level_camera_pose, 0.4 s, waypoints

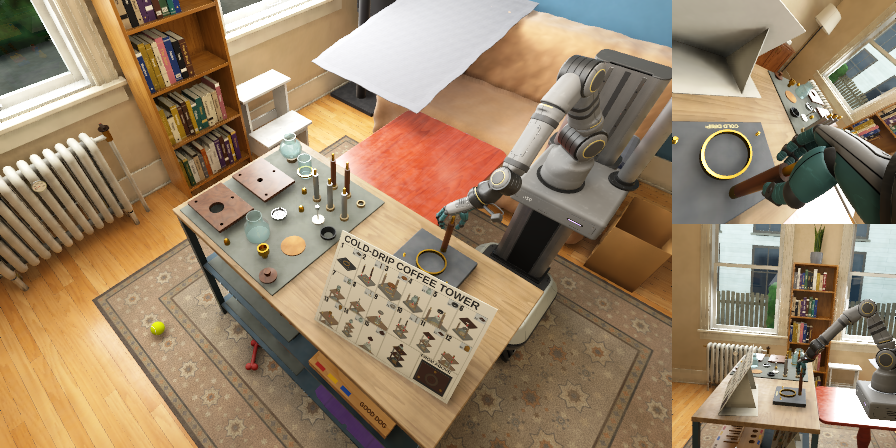R 338 911 784, 0 100 1, -98 0 18, 31, tips 13 18 104, 17 61 105, 3 61 105. Base. Camera 1063, -1 75 66, 100 1 0
R585728446500600501402500518031t500500500i500500500m500500500 B500500500

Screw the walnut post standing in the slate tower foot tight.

R585728446501600500414501448031i500501499
